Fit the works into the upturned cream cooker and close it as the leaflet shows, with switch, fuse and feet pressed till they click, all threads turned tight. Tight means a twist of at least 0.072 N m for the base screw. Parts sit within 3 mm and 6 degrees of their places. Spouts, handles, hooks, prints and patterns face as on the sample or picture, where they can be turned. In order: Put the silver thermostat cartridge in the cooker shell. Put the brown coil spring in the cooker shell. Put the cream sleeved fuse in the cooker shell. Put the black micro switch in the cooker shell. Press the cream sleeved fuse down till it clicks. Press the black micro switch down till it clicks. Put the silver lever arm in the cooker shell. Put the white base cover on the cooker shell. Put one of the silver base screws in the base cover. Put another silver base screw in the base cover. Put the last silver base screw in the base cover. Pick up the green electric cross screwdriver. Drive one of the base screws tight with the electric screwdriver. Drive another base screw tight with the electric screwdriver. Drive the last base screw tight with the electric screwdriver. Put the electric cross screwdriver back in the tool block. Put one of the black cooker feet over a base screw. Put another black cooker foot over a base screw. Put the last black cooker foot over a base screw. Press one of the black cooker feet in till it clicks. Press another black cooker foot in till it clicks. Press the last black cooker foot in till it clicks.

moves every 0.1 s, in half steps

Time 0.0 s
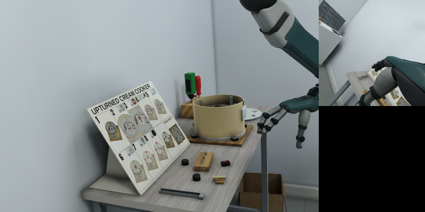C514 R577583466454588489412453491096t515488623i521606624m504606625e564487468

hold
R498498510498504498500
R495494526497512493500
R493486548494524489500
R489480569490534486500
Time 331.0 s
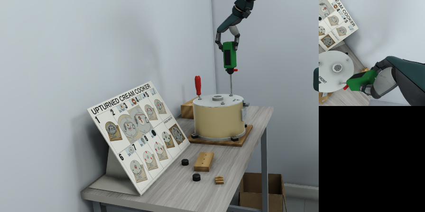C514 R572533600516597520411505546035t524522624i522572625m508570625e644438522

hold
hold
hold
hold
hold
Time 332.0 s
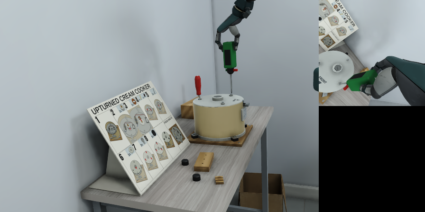C514 R572533600516597520411505546035t524522624i522572625m508570625e644438522

hold
R500508500
hold
hold
hold
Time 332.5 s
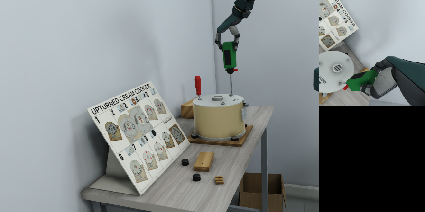C514 R572533600516597520411505546035t524522624i522572625m508570625e644438522

hold
hold
hold
R502510500
hold
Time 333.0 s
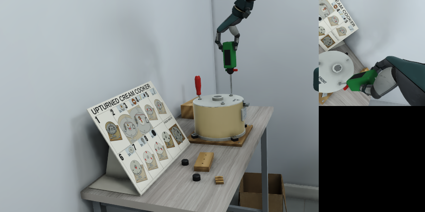C514 R572533600516597520411505546035t524522624i522572625m508570625e644438522

hold
hold
hold
hold
hold
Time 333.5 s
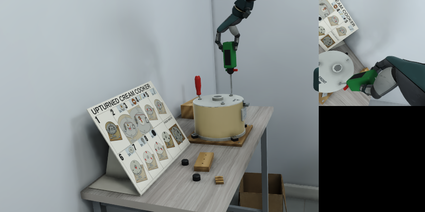C514 R572533600516597520411505546035t523522624i522572625m508570625e644438522

R500512500
hold
hold
hold
hold
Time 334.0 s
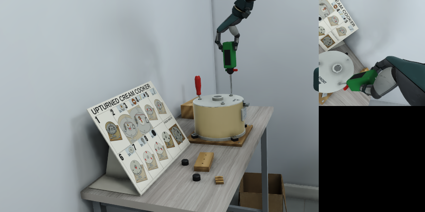C514 R572533600516597520411505546035t523522624i522572625m508570625e644438523

hold
hold
R502514500
hold
hold
